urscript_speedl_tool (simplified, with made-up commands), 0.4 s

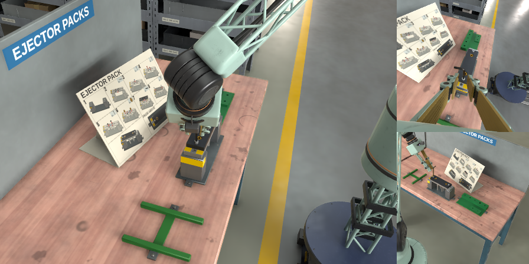R 27 609 776, 5 81 59, 100 0 -8, 28. Camera 821, 4 63 78, 100 -6 0

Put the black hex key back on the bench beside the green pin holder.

speedl(in_tool([0.002, 0.005, 0.052, -0.15, 0.10, 0.20]), a=5)
rq_move(214)
